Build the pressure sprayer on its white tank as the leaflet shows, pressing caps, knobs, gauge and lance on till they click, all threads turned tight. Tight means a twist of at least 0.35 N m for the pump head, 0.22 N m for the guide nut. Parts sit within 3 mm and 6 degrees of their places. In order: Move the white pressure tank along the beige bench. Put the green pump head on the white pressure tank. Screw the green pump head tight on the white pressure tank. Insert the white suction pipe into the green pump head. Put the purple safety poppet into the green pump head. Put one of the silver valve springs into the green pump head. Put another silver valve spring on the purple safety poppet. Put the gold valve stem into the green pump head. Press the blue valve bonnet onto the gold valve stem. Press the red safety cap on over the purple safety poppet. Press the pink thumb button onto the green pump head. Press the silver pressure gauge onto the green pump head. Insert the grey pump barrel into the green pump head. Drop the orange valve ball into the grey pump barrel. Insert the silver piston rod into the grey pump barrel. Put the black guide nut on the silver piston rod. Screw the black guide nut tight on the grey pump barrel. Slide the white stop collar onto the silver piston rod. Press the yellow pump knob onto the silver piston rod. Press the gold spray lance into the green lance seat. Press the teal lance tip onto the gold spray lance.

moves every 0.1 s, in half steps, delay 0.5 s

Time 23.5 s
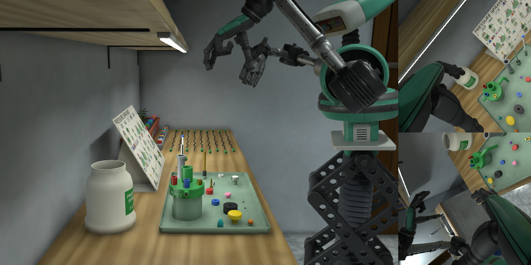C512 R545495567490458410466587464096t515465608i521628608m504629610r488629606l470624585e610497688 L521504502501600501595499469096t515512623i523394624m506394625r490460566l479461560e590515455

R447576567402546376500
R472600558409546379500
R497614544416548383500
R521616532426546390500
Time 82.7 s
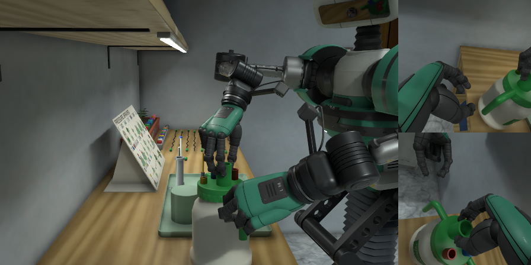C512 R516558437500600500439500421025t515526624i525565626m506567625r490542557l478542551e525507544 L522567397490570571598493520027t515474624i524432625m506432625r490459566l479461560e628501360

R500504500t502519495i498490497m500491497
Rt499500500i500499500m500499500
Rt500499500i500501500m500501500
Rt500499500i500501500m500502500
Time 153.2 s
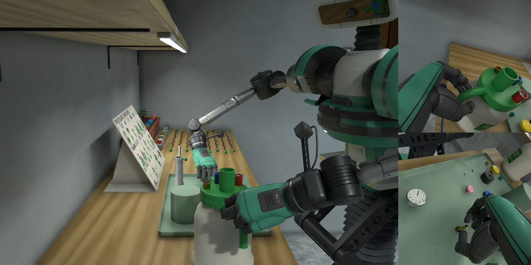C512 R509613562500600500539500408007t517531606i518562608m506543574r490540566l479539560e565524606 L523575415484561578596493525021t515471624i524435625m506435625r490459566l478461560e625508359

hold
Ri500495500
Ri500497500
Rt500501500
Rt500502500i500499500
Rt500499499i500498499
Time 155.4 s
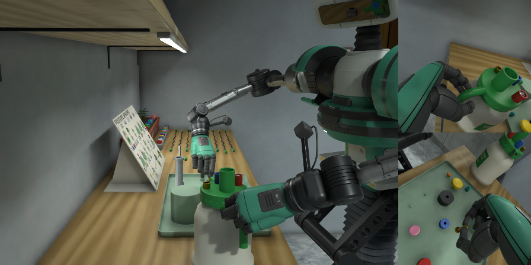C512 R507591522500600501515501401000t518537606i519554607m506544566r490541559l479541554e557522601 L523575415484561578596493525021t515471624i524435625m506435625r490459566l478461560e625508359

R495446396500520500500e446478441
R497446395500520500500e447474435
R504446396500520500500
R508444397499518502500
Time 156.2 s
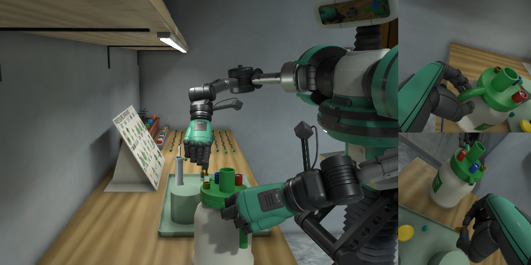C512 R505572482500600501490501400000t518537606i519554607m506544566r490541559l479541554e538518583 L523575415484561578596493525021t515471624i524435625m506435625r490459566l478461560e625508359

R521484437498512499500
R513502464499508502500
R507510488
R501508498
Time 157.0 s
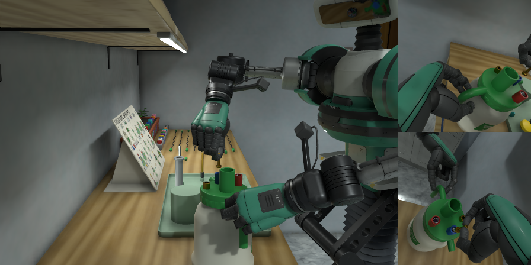C512 R512557446500600501468501405000t518537606i519554607m506544566r490541559l479541554e526509555 L523575415484561578596493525021t515471624i524435625m506435625r490459566l478461560e625508359

R500502500
R498504499
R498504499
R498504499
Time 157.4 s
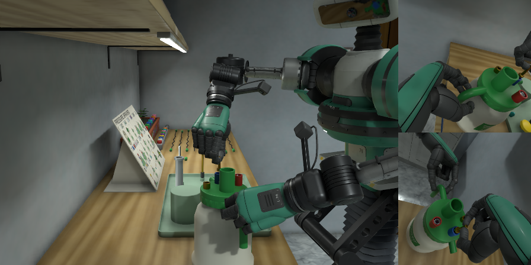C512 R512558446500600500468500405000t518537606i519554607m506544566r490541559l479541554e526509555 L523575415484561578596493525021t515471624i524435625m506435625r490459566l478461560e625508359

R500506500
R502508501
R501508503
R499510502
R500512500
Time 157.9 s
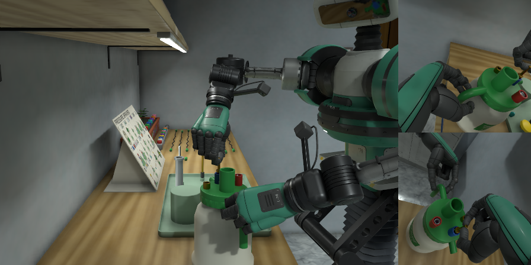C512 R512559446500600500468500405000t518537606i519554607m506544566r490541559l479541554e526510555 L523575415484561578596493525021t515471624i524435625m506435625r490459566l478461560e625508359

R500514500
R500514500
R500514500t500503499i500498501
R502514501
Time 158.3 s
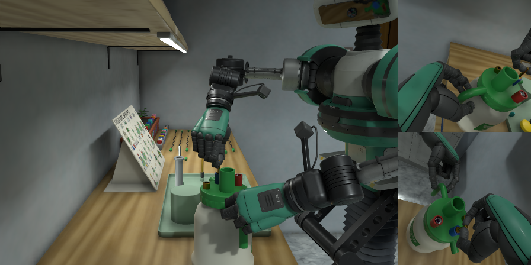C512 R512560446500600500468500405000t518537606i519554607m506544566r490541559l479541554e526511555 L523575415484561578596493525021t515471624i524435625m506435625r490459566l478461560e625508359

R502514501
R499514502
R499518502t500501499i500499500
R499520502t501502499m500500501r500500501l500499501
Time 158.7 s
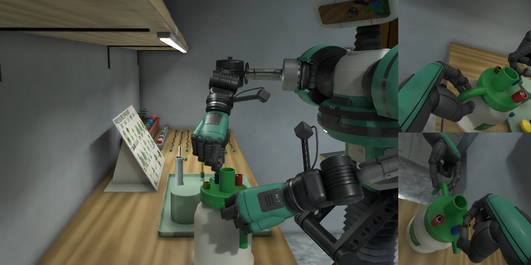C512 R512563446500600500468500405000t518537606i519554607m506544566r490541559l479541554e526512555 L523575415484561578596493525021t515471624i524435625m506435625r490459566l478461560e625508359

R499522502i500499501
Rr500501500
Rt500502501i500498501l501500499
Rm500500499 Li500501500
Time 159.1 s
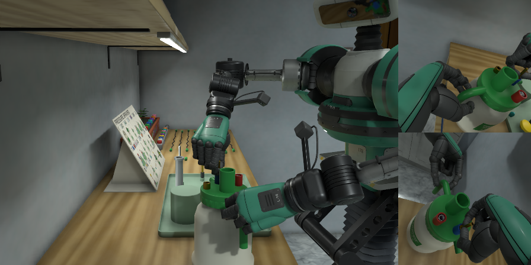C512 R512564446500600500468500405000t517537605i519554607m506544566r490541559l479541554e526513555 L523575415484561578596493525021t515471624i524435625m506435625r490459566l478461560e625508359

hold
hold
R498510504t500501500i500499500
R498502504t501500500i500499500m500500501
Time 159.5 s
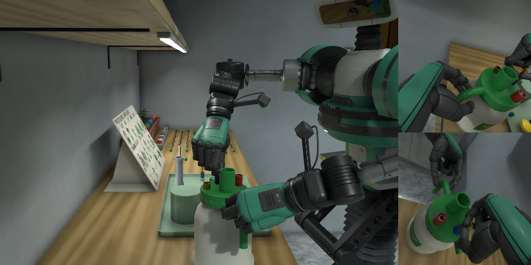C512 R512565446499600499468499405000t518536604i519553606m506544567r490542560l478540554e526513555 L523575415484561578596493526021t515471624i524435625m506435625r490459566l478461560e625508359

R499498502t500499500i500501500
R499492502t500498500i500502500
R499484502t500497500i500503500
R499476502t500497500i500503500
R500468500t500496501i499506501m500500503r500500502l500500502e500480500
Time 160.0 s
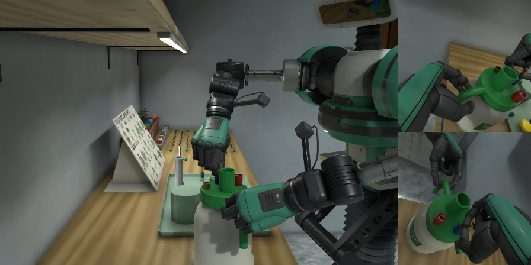C512 R512565446500600500468500405000t517536604i519554606m506544566r490542559l479540554e526513555 L523575415484561578596493525021t515471624i524435626m506435625r490459566l478461560e625508359

R501462498t500498501i499506501m500499505r500498503l500499504e500476500
R501460498t500499501i499505501m500499505r500499504
R500462500r500498503l500499503
R500466500t500500501m500500502r500500502
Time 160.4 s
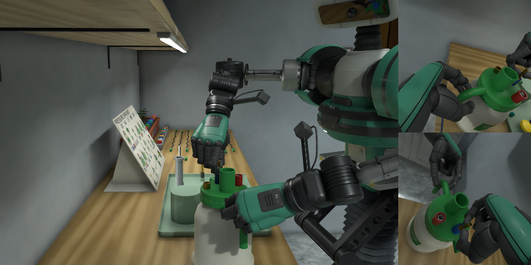C512 R511563446500600500468500405002t518533604i519556606m506544567r490542559l479540554e526512555 L523575415484561578596493525021t515471624i524436626m506435625r490459566l478461560e625508359

R500474500r500500502l501500502
R500486500r500500502
R500494500
hold
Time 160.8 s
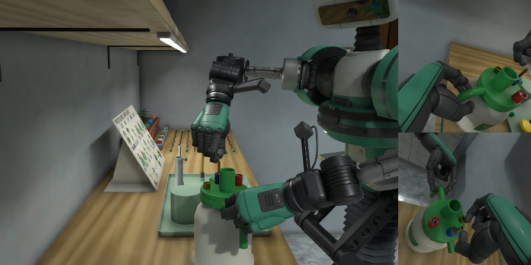C512 R512555446500600500468500405007t517531606i518563607m506543573r490541564l478539558e526508555 L523575415484561578596493525021t515471624i524436626m506435625r490459566l478461560e625508359

hold
hold
Rt500499501i499502503m500500501
Rt501492509i499510512m499501512
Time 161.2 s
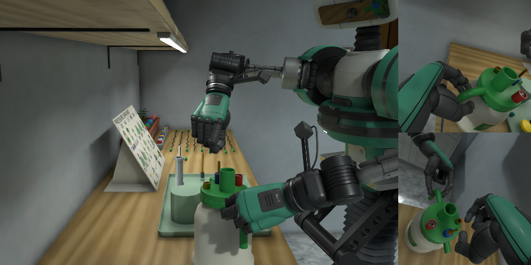C512 R512551446500600500468500405008t517531606i518563607m506543574r490540566l479539560e526507555 L523575415484561578596493525021t515471624i524436626m506435625r490459566l478461560e625508359

Rt500478517i500525518m498511533
Rt499466515i503535512m499540546
Rt498468507i506529504m501559536
Rt498481500i506515499m502548516
Rt498491498i504505499m501526502
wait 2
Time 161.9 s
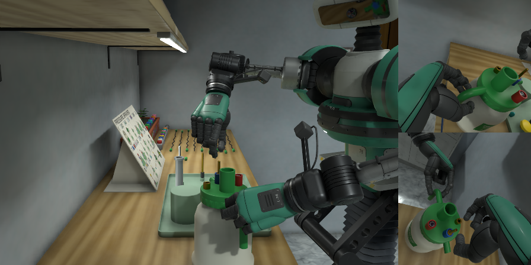C512 R512551446500600500468500405036t518515621i517583624m505548599r490540566l479539560e526507554 L523575415484561578596493525021t515471624i524436626m506435625r490459566l478461560e625508359

hold
R490500524t500511501i500495501m500495499
R477498551500498500500t500517501i500489501m500489499
R466494577t500516501i500488501m500488500
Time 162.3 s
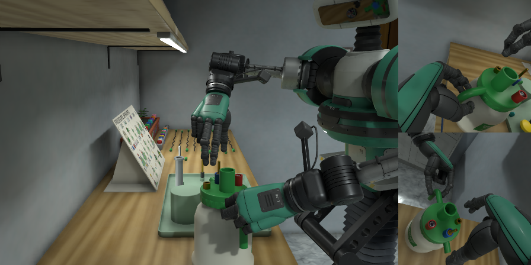C512 R512551446500600500468500405096t516490623i523605624m506603626r490540566l479539560e526507554 L523575415484561578596493525021t515471624i524436626m506435625r490459566l478461560e625508359

R463496591t500513500i500489500m500487500e524506574
R474516595500498500500t500514500i500489500m500487500e530512579
R491542591500496500500t500513500i500489500m500488500e535520579
R507564587t500512500i500489500m500488500e539528574
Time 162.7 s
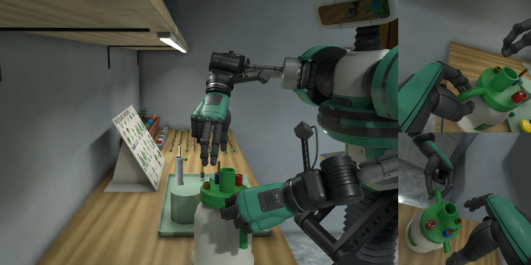C512 R510551449500600501468500405093t515494624i524602625m506603625r490540566l479539560e527507559 L523575415484561578596493525021t515471624i524436626m506435625r490459566l478461560e625508359

R514572581501498498500i500489500m500488500
R519574579501498498500t500501500i500490500m500494500
R520576577t500501500i500494500m500495500
R520576577500498500500i500499500m500499500
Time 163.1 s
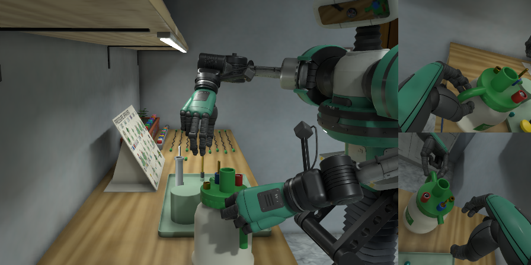C512 R504553467499600500470500405057t515513624i524586626m506585625r490540566l479539560e533510574 L522575415484561578596493525021t515471624i524436626m506435625r490459566l478461560e625508359

R520574577500496500500t500505499i500498499m500497499r500500497l500500498
R519572579t500499500i500498500m501500500r499500500l499500500
R517572580t500503500i500496500m500498500r500500499l500500499
R513570583501498498500t500499500i500500501m500499500r500500502l500500501
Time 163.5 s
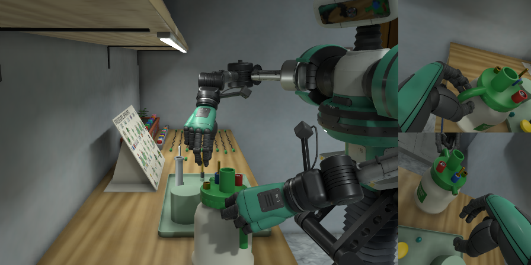C512 R506565481500600500471500404037t515522624i524574626m506574625r490540566l479539560e540515585 L523575415484561578596493525021t515471624i524436626m506435625r490459566l478461560e625508359

R510566586i500501500m500499500
R502564590500498500500r500500501
R495560586500498500500
R494554562
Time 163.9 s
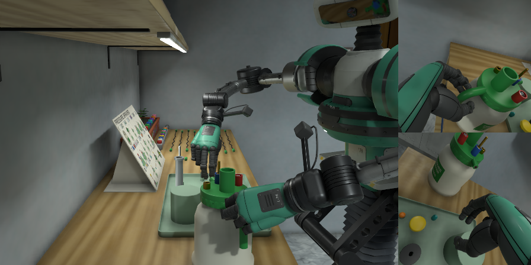C512 R510583499500600500473500404033t515523624i524570625m506571625r490540565l478539559e554520599 L523575415484561578596493525021t515471624i524436626m506435625r490459566l478461560e625508359

R495544534
R497526512
hold
hold
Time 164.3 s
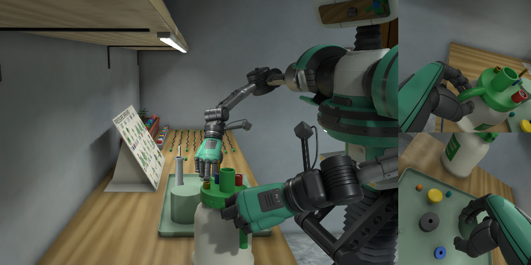C512 R512596517500600500474500403032t515523624i524570626m506570625r490540566l478539560e564521606 L523575415484561578596493525021t515471624i524436626m506435625r490459566l478461560e625508359

hold
hold
R504506500
R508514497
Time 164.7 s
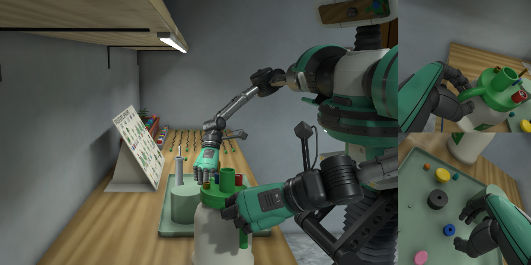C512 R510604524500600500475500403032t515523624i524570625m506570625r490540566l478539560e565522606 L522575415484561578596493525021t515471624i524436626m506435625r490459566l478461560e625508359

R510522496
R510524496
R510526497501500503500e494500498
R507528499
R503522499
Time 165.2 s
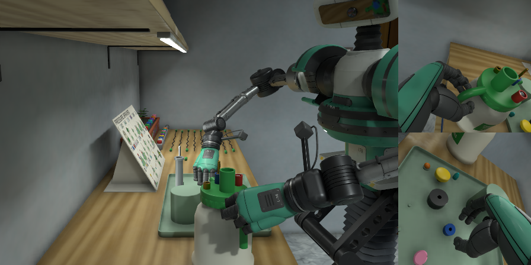C512 R511604523500600500475500403032t515523624i524571625m506570625r490540566l478539560e565522606 L523575415484561578596493525021t515471624i524436626m506435625r490459566l478461560e625508359

R500516500
hold
hold
R500500500
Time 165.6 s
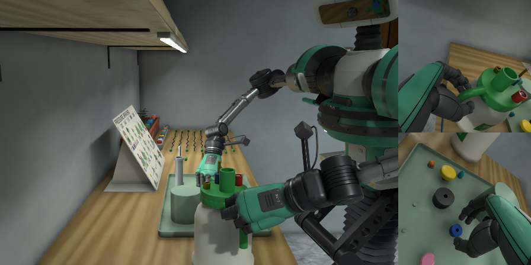C512 R513610523500600500475500403032t515523624i524571625m506570625r490540566l478539560e564523605 L523575415484561578596493525021t515471624i524436626m506435625r490459566l478461560e625508359

hold
hold
Rt500504501i500494500m500495501
Rt500510501i500488500m500490501
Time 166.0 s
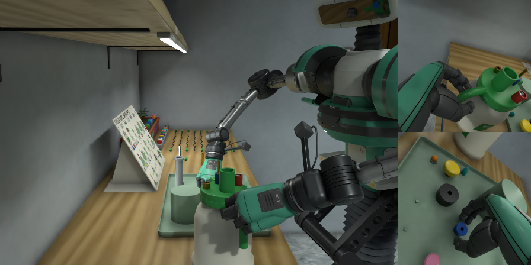C512 R513613522499600500475500403032t515523624i524571625m506570625r490540566l478539560e563524604 L523575415484561578596493525021t515471624i524436626m506435625r490459566l478461560e625508359

Rt500511500i500488500m500488500
Rt500505500i500494500m500494500
Rt501505498i499498499m500498498
Rt501511496i499496498m500496497r500500498l501501498
Rt502517494i498494497m499494496r500500497
Rt502516495i498493497r500500497l501500497
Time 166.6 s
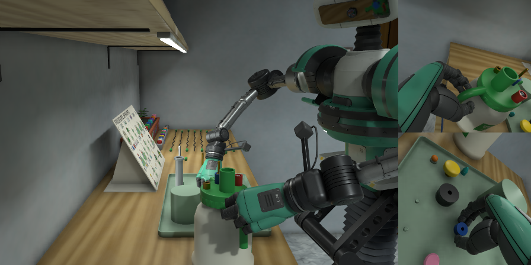C512 R513612522499600500475500403020t515528625i524562626m506563627r490540566l478539560e563524604 L523575415484561578596493525021t515471624i524436626m506435625r490459566l478461560e625508359

R499484497t501515496m500493497r500500497l501500498
R499458491500502500500t501514496r500500497l501500498
R496430477500504500500i499492498r500500497l500500498
R495412455500508500500
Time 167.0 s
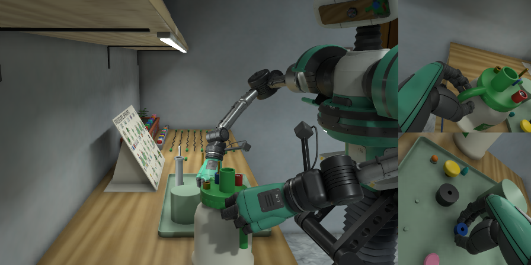C512 R513613523499600500475500403018t515529624i524562626m506563625r490540564l479540558e563524604 L523575415484561578596493525021t515471624i524436626m506435625r490459566l478461560e625508359

R493408439500510500500r500501497l500500498
R494412426500512500500
R492420419501512498500r500501497l500501498
R493424413500512500500e443488464
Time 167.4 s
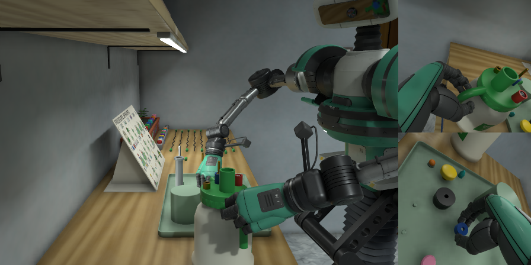C512 R513605521499600500473500404018t515529624i523562625m507563625r490540561l479540555e564522605 L523575415484561578596493525021t515471624i524436626m506435625r490459566l478461560e625508359

R496428410498512499500e438486455
R498432409498512499500r500501499l500501499e436484446
R497434406500512500500
R498434404500510500500
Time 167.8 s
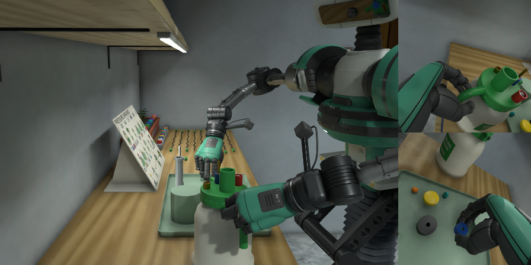C512 R511588507500600501466500406018t515529624i524562626m507563625r490541558l479540553e558520602 L523575415484561578596493525021t515471624i524435626m506435625r490459566l478461560e625508359

R500434405500510500500t500514496r499502499
R502434406498512499500
R504432406497512501500
R503432408499512502500e456466413
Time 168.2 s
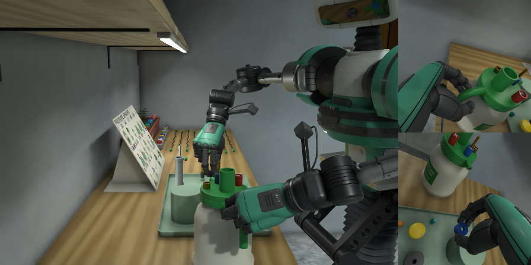C512 R511573488500600500459500409018t515529624i524562626m507563625r490542556l478541551e545517592 L523575415484561578596493525021t515471624i524435626m506435625r490459566l478461560e625508359

R503430408499512502500e462460409
R505428409500510500500e470456405
R506442422500508500500e479468420
R504466443500506500500
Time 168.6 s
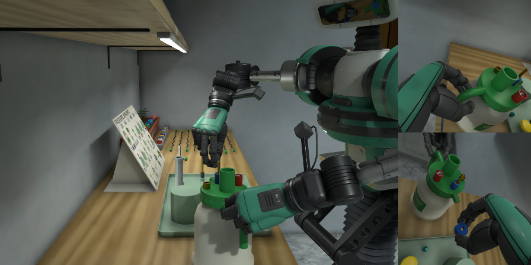C512 R511560469501600500452500413018t515529624i524562626m507563625r490543556l478541551e534513576 L523575415484561578596493525021t515471624i524435626m506435625r490459566l478461560e625508359

R502492468
R501504487497502501500
R501508498
R499508502
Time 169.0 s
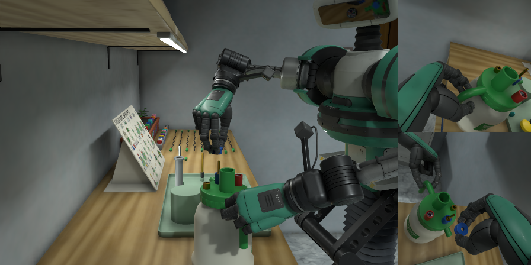C512 R512547451500600501446501416018t514529624i524562626m507563625r490543556l478541551e527505558 L523575415484561578596493525021t515471624i524435626m506435625r490459566l478461560e625508359

hold
R500502500
hold
hold
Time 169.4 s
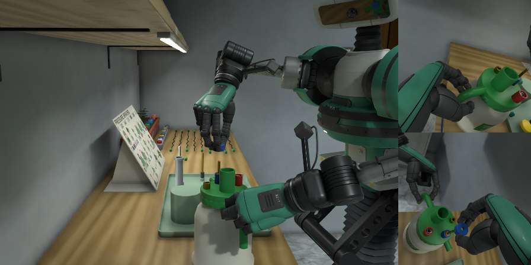C512 R513546447500600500444500417018t514529624i524562626m507563625r490543556l478541551e526505553 L523575415484561578596493525021t515471624i524436626m506435625r490459566l478461560e625508359

hold
R503508499t502514496
R504518495
R504524495
R501526498
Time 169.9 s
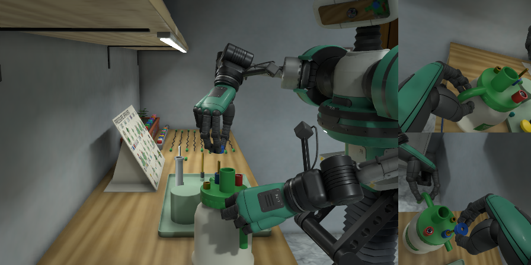C512 R513547447500600500444500417018t514529624i524562626m507563625r490543556l478541551e526506554 L523575415484561578596493525021t515471624i524436626m506435625r490459566l478461560e625508359

R500522500
R499516502
R500512500
R500512500
R500510500
